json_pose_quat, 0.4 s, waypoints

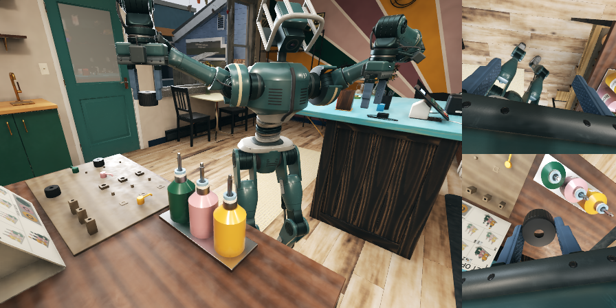R 349 -535 1223, 0 -1 -100, 23 97 -1, 46. L 400 141 1195, 0 0 -100, 47 -88 0, 110. Base. Camera 984 -482 1307, -89 25 -38, 26 97 2
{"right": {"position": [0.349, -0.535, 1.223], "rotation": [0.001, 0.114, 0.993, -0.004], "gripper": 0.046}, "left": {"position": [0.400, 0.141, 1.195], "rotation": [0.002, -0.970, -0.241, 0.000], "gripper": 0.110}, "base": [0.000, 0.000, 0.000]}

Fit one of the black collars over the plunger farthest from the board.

{"right": {"position": [0.417, -0.465, 1.263], "rotation": [0.000, -0.177, 0.984, -0.005], "gripper": 0.036}, "left": {"position": [0.401, 0.142, 1.194], "rotation": [0.001, -0.970, -0.241, 0.000]}}
